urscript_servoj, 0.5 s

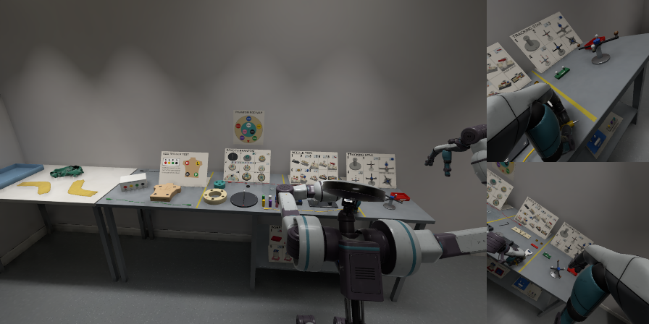R joints 56 100 34 101 103 -104 17, 472 -565 463, 0 0 -100, 100 0 0, 119, tips 21 -13 152, 30 130 154, 6 130 155. L joints 122 6 -85 98 53 -77 73, 692 -298 18, -4 -9 -99, -92 39 0, 0, tips 24 -43 133, 27 -69 136, 9 -56 79. Torso joints 285. Base. Camera -734 425 949, 93 5 -38, 6 -100 1
servoj([0.9739, 1.7530, 0.5886, 1.7601, 1.8035, -1.8083, 0.2977]) # right
rq_move(0) # right
set_thumb([0.021, -0.013, 0.152]) # right
set_index([0.030, 0.130, 0.154]) # right
set_middle([0.006, 0.130, 0.155]) # right
servoj([2.1211, 0.1089, -1.4799, 1.7090, 0.9300, -1.3477, 1.2718]) # left
rq_move(255) # left
set_thumb([0.024, -0.043, 0.133]) # left
set_index([0.027, -0.069, 0.136]) # left
set_middle([0.009, -0.056, 0.079]) # left
set_torso([0.285])
set_base([0.000, 0.000, 0.0000])

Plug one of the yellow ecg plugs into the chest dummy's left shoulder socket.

servoj([2.1457, 0.1082, -1.4699, 1.7079, 0.9578, -1.3565, 1.2669]) # left
set_thumb([0.025, -0.047, 0.132]) # left
set_index([0.028, -0.067, 0.135]) # left
set_middle([0.009, -0.055, 0.082]) # left
set_base([0.000, 0.000, 0.0001])
